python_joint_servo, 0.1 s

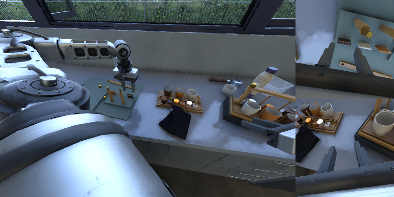R joints 101 46 -118 108 -86 14 -4, 502 -53 123, 40 71 -58, 87 -49 0, 41. L joints 66 99 -73 118 -90 82 -128, 303 444 87, 1 0 -100, -53 85 0, 44. Torso joints 413. Base. Head 48 45. Camera 95 60 438, 48 52 -71, 74 -67 0
right.servo_j([1.757, 0.803, -2.055, 1.883, -1.493, 0.242, -0.069])
right.gripper.move(0.041)
left.servo_j([1.151, 1.735, -1.272, 2.063, -1.572, 1.429, -2.242])
left.gripper.move(0.044)
torso.move(0.413)
base.move(0.000, 0.000, 0.000)
head.move(0.831, 0.785)

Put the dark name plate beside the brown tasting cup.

left.servo_j([1.113, 1.716, -1.310, 2.053, -1.609, 1.362, -2.222])
